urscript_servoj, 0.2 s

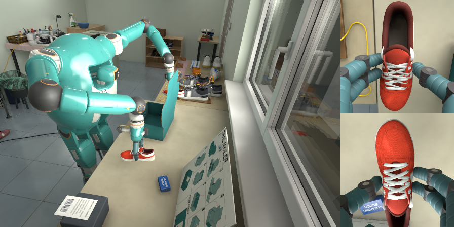R joints 83 62 -87 105 87 -71 -51, 440 -214 866, 0 0 -100, -36 93 -1, 37, tips 0 -27 145, 12 28 146, -12 26 147. L joints 91 105 -112 122 -101 48 -42, 352 448 884, 21 4 -98, 16 -99 -1, 38, tips 0 28 145, 12 -25 147, -12 -29 146. Torso joints 486. Base. Camera 799 -830 1476, -29 82 -49, 93 37 6
servoj([1.4478, 1.0824, -1.5116, 1.8255, 1.5184, -1.2476, -0.8864]) # right
rq_move(179) # right
set_thumb([0.000, -0.027, 0.145]) # right
set_index([0.012, 0.028, 0.146]) # right
set_middle([-0.012, 0.026, 0.147]) # right
servoj([1.5909, 1.8263, -1.9574, 2.1269, -1.7703, 0.8419, -0.7267]) # left
rq_move(178) # left
set_thumb([0.000, 0.028, 0.145]) # left
set_index([0.012, -0.025, 0.147]) # left
set_middle([-0.012, -0.029, 0.146]) # left
set_torso([0.486])
set_base([0.000, 0.000, 0.0000])

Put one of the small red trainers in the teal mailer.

servoj([1.4672, 1.0415, -1.4979, 1.8864, 1.5139, -1.2758, -0.7219]) # right
rq_move(209) # right
set_thumb([0.000, -0.015, 0.141]) # right
set_index([0.012, 0.019, 0.145]) # right
set_middle([-0.012, 0.015, 0.144]) # right
servoj([1.5991, 1.8609, -1.9209, 2.3055, -1.8532, 0.9188, -0.5645]) # left
rq_move(208) # left
set_thumb([0.000, 0.015, 0.142]) # left
set_index([0.012, -0.016, 0.145]) # left
set_middle([-0.012, -0.019, 0.144]) # left
